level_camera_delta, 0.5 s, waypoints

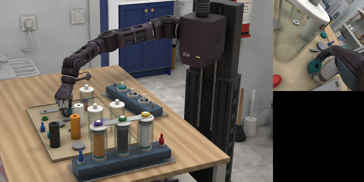R -287 819 1753, 0 100 0, -30 0 -95, 33, tips 12 14 104, 20 60 105, 5 59 105, -8 34 48, -18 33 44. Base. Camera 847, 0 38 92, 100 -1 0

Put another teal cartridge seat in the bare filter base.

R504431501500499500485t501515497i499493499m500492498r500501499l500501499 B500500500
